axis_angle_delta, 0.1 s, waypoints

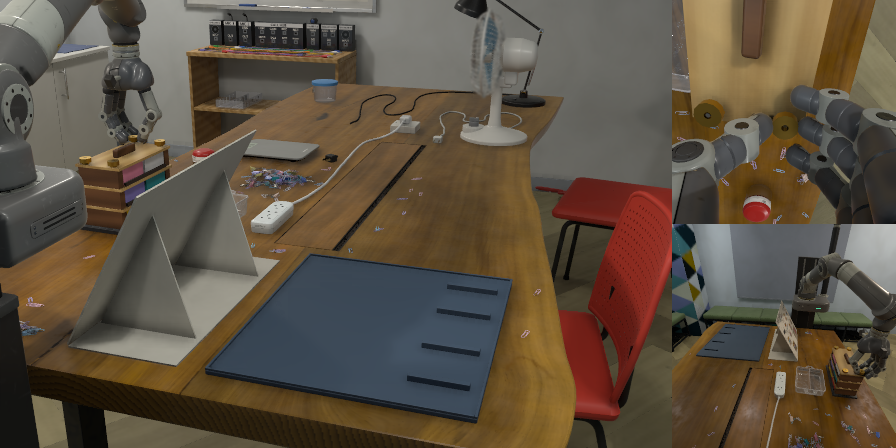R 755 217 175, 0 0 -100, -8 100 0, 21, tips 0 -22 177, 30 14 177, 0 23 179, -30 14 176. Base. Camera -765 -788 609, 89 30 -35, 32 -95 0

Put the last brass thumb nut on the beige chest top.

position: 0.0 0.1 0.0; rotation: 0.00 -0.01 -1.00 36.7; gripper: 0.6; thumb: 0.0 0.2 0.0; index: 0.0 0.0 0.0; middle: 0.0 -0.2 0.0; ring: 0.0 0.0 0.1
base: 0.0 0.0 0.0
